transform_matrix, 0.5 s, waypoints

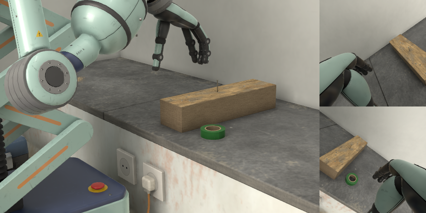R 384 -252 218, 0 0 -100, 100 0 0, 96, tips 15 -10 124, 21 103 125, 4 103 125, -12 103 122. L 445 83 274, 0 0 -100, -100 0 0, 96, tips 15 12 123, 21 -106 124, 4 -106 125, -13 -107 122. Camera -317 -1141 459, 57 77 -29, 80 -60 -3
right matrix: -0.001 1.000 -0.003 0.384 1.000 0.001 0.000 -0.252 0.000 -0.003 -1.000 0.218; gripper: 0.096; thumb: 0.015 -0.010 0.124; index: 0.021 0.103 0.125; middle: 0.004 0.103 0.125; ring: -0.012 0.103 0.122
left matrix: 0.001 -1.000 -0.002 0.445 -1.000 -0.001 -0.002 0.083 0.002 0.002 -1.000 0.274; gripper: 0.096; thumb: 0.015 0.012 0.123; index: 0.021 -0.106 0.124; middle: 0.004 -0.106 0.125; ring: -0.013 -0.107 0.122

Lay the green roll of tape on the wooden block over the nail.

right matrix: -0.017 1.000 0.004 0.515 1.000 0.017 -0.002 -0.208 -0.002 0.004 -1.000 0.081; gripper: 0.091; thumb: 0.015 -0.006 0.124; index: 0.021 0.100 0.125; middle: 0.004 0.100 0.125; ring: -0.012 0.100 0.122
left matrix: 0.001 -1.000 -0.001 0.445 -1.000 -0.001 -0.002 0.083 0.002 0.001 -1.000 0.274
